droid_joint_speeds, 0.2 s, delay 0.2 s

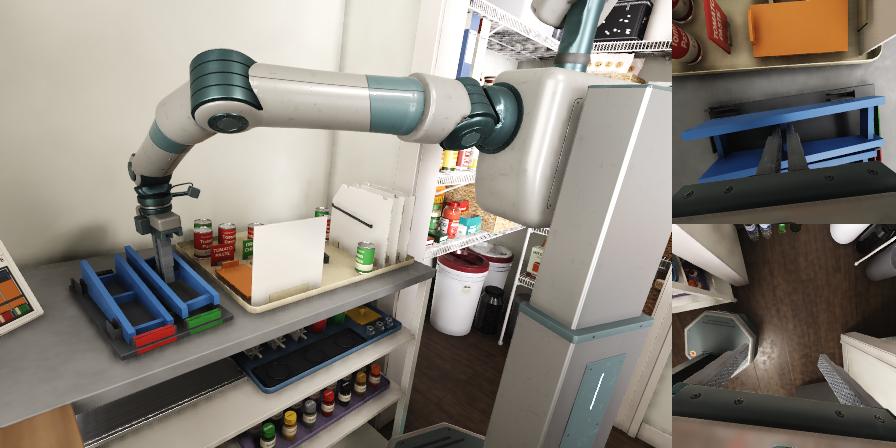R joints 21 109 -54 139 -102 56 -140, 278 -497 143, 0 0 -100, 0 -100 0, 128. L joints 45 92 -76 77 -74 59 93, 368 764 51, 4 -9 -99, -91 -40 0, 9. Torso joints 764. Base. Camera -527 752 467, 87 -40 -29, -39 -92 10

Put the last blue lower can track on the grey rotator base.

[0.00, 0.00, 0.00, 0.00, 0.00, 0.00, 0.00, 0.00, -0.04, -0.04, -0.01, 0.12, -0.31, -0.08, 0.30, 1.00, 0.000, 0.000, 0.000, 0.00]
